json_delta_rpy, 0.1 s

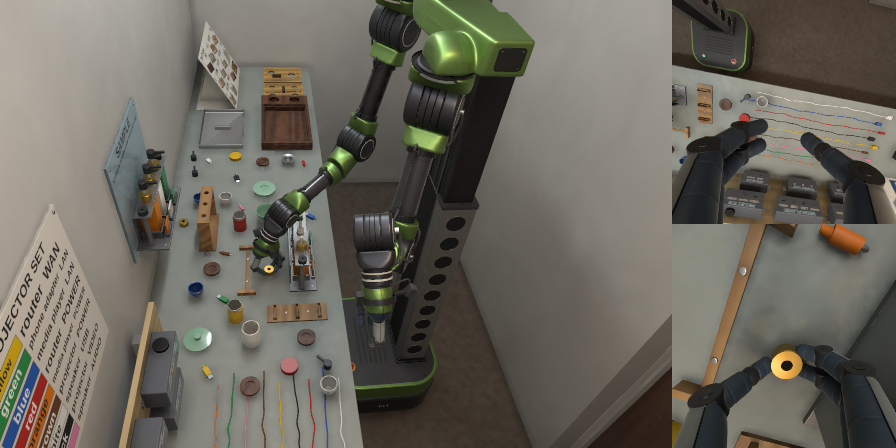R 479 95 21, -3 -2 -100, -87 -49 4, 23, tips 0 -20 143, 12 21 146, -12 21 146. L 266 618 415, 0 0 -100, -9 100 0, 36, tips 0 27 145, 12 -26 147, -12 -26 147. Base. Camera 465 1187 1288, -13 -71 -69, -99 12 7

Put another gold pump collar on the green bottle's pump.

{"right": {"position": {"x": -1.3, "y": -4.8, "z": 19.3}, "rotation": {"roll": -0.1, "pitch": 0.1, "yaw": -0.5}, "grip": 0.07}}
